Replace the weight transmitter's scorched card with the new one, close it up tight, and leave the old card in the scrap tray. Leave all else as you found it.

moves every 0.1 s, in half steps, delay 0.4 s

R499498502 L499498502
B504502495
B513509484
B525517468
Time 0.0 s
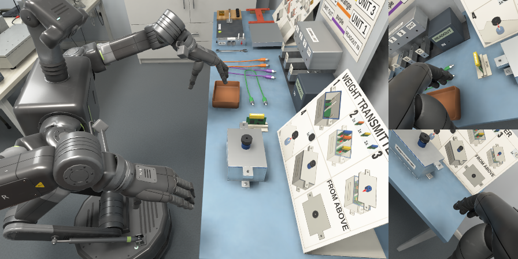C545 R478622318500600500598500521096t515488623i521606624m504606625r487607622l472604602e381576286 L508617421500600500402500479096t515512623i521394624m504394625r487393622l472396602e463603485

B536524453
B545529442
B550532437
B551532436
B547530441
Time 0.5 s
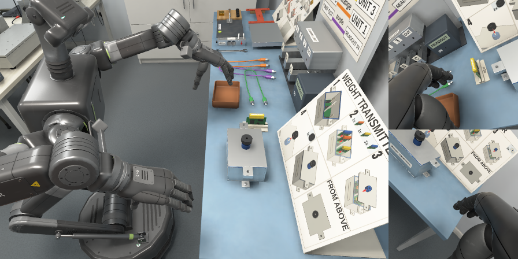C545 R477622318500600500599500515096t515488623i521606624m504606625r487607622l472604602e380576291 L514617418500600500401500485096t515512623i521394624m504394625r487393622l472396602e471603486

B540526449
B530519461
B517511477
hold
hold
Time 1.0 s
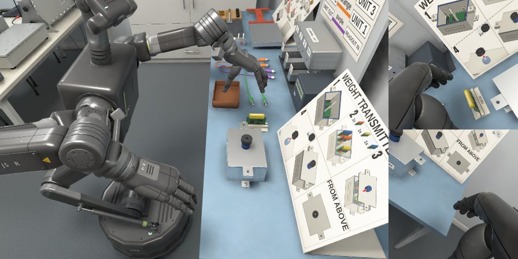C545 R480622320500600500600500492096t515488623i521606624m504606625r487607622l472604602e377576314 L538618410500600500400500508096t515512623i521394624m504394625r487393622l472396602e509603483

hold
hold
hold
hold
hold
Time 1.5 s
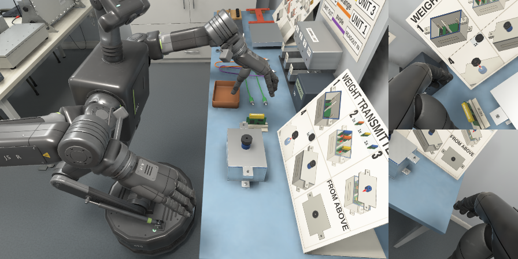C545 R479622319500600500599500486096t515488623i521606624m504606625r487607622l472604602e377576323 L542617405500600500401500514096t515512623i521394624m504394625r487393622l472396602e522602481

hold
hold
hold
Ri501500500m501500500r500484501l500495502
Ri502500500r500456492l502471507
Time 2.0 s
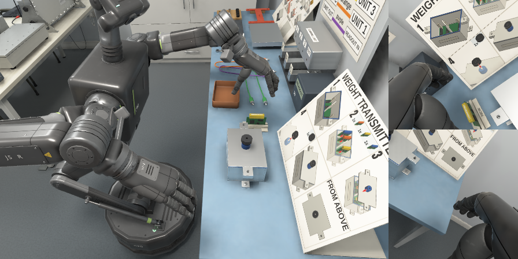C545 R480622320500600500599500487096t515488623i521606624m504606625r487607622l472604602e378576322 L543617406500600500401500513096t515512623i521394624m504394625r487393622l472396602e522603481

Ri502500500m502500500r502439465l506443491
Rr503454448l507443463
Rl504469455
Rl500493469
Rl500500490
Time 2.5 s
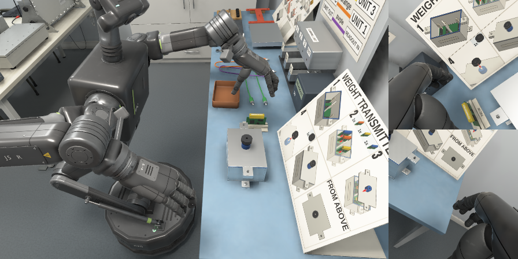C545 R480622319500600500599500486096t515488623i523605624m505606625r487572618l473584609e377576322 L543617406500600500401500513096t515512623i521394624m504394625r487393622l472396602e522603481

R502498504t500501500i500495501m500498500r500501496l501500495 L499498504
R515498518500492500500t500507501i500490501m500493500r500501496l501501497e516516474 L490500515500504500500e500494517
R532500535500484500500t500511501i501486501m500488500e535526454 L475504529500512500500e498488540
R551500556500474500500t500515501i501488500m500488500 L459508544500518500500e496482568
R565502570500468500500t500513500i500489500m500488500 L448512556500524500500e490474584
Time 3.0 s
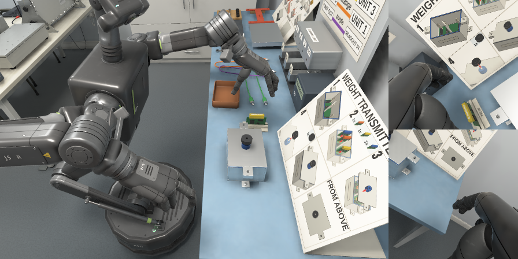C545 R480622319500600500599500486096t515488623i523605624m506606625r490539570l478538562e377576322 L542617406500600500401500513096t515512623i521394624m504394625r487393622l472396602e522603481

R576502580500464500500t500512500i500491500m500488500 L444512563500524500500e484470592
R578502580500462500500t500507500i500495500m500494500 L447512558499524502500e479470585
R578502580501462498500t500505500i500497500m500495500 L456508545499520502500e480478567
R577502578501462498500t500507500i500497500m500497500 L467504533499514502500e487494542
R576502580501462498500t500499500i500499500m500499500e607456504 L482502519
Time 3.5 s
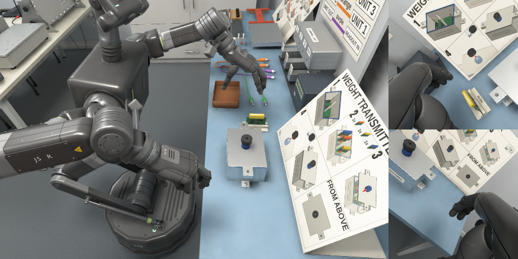C545 R491623331500600500600500506067t515506624i524586626m506589625r490540566l479539559e389578312 L534620415501600500404501527096t515512623i521394624m504394625r487393622l472396602e521599493

R577500581501462498500t500499500m500499500 L493500510502502501500
R579500582500462497500t500498500
R578502580501462498500
R572502575501462498500
R564500569502462497500
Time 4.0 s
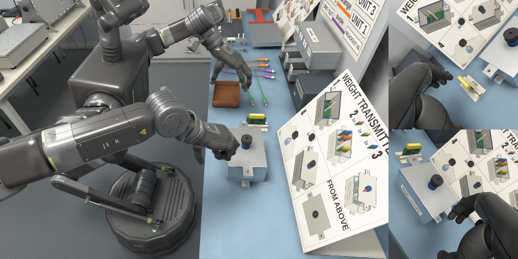C545 R510624350499600500593501538054t515513624i524581626m506583625r490540566l479539559e416573305 L526621423500600500408500538096t515512623i521394624m504394625r487393622l472396602e518596508

R550502557502468497500
R537508541501478498500
R526524528501488498500
R520542524e539518503
R510548517e531522497
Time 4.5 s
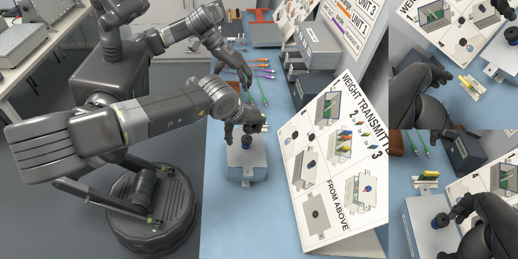C545 R528625369499600500576501565055t515512624i524581626m506582625r490540566l479539559e443566311 L526622423500600501408500538096t515512623i521394624m504394625r487393622l472396602e518595508

R504544508
R499526502
hold
hold
R499498502
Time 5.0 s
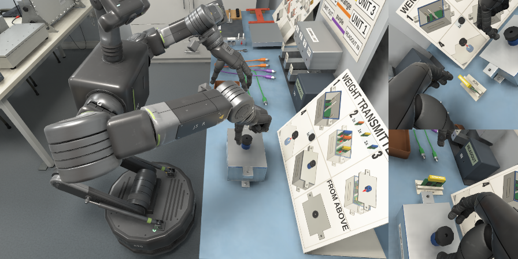C545 R534633375500600500570500571055t515512624i524581626m506582625r490540566l479539559e455569314 L526621423500600500408500538096t515512623i521394624m504394625r487393622l472396602e518595508

hold
hold
hold
R498496503 L498496503
hold
hold
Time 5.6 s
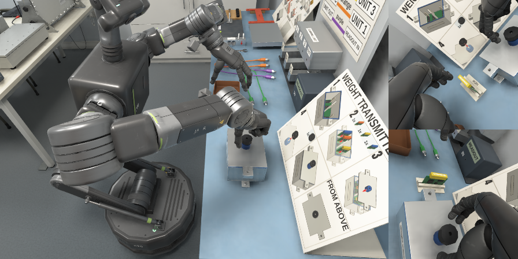C545 R534636374500600501571500571055t515512624i524581626m506582625r490540566l479539559e456570313 L526621423500600500408500538096t515512623i521394624m504394625r487393622l472396602e517595508

R496496502 L496498502
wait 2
R530504509t500505500i500496500m500495500
R558508519498498499500t501512499i499494499m500494499r500500499e559512524
R563508529t500502500i500498500m500498500r499500500e565518526
R544502535t501510499i500497499m500497499r500500499e551520518
